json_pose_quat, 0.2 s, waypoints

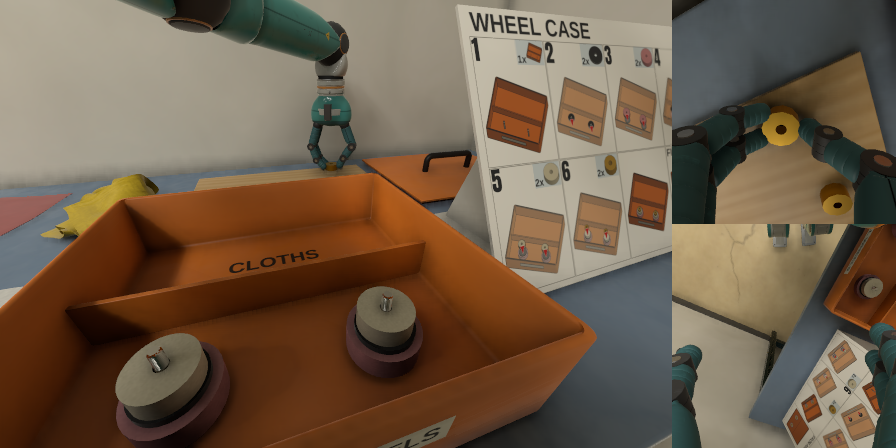R 293 -83 343, 0 0 -100, 0 100 0, 126, tips 0 -75 146, 12 74 147, -12 74 147. L 592 498 28, 2 1 -100, 56 -83 0, 21, tips 0 19 145, 12 -19 146, -12 -19 147. Base. Head 45 30. Camera 172 64 201, 61 61 -50, 71 -71 0
{"right": {"position": [0.293, -0.083, 0.343], "rotation": [0.000, -0.001, -1.000, 0.000], "gripper": 0.126, "thumb": [0.000, -0.075, 0.146], "index": [0.012, 0.074, 0.147], "middle": [-0.012, 0.074, 0.147]}, "left": {"position": [0.592, 0.498, 0.028], "rotation": [0.003, -0.955, -0.295, -0.013], "gripper": 0.021, "thumb": [0.000, 0.019, 0.145], "index": [0.012, -0.019, 0.146], "middle": [-0.012, -0.019, 0.147]}, "base": [0.000, 0.000, 0.000], "head": [0.786, 0.523]}

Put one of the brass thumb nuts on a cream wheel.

{"left": {"position": [0.592, 0.498, 0.035], "gripper": 0.006, "thumb": [0.000, 0.010, 0.142], "index": [0.012, -0.012, 0.144], "middle": [-0.012, -0.011, 0.144]}}
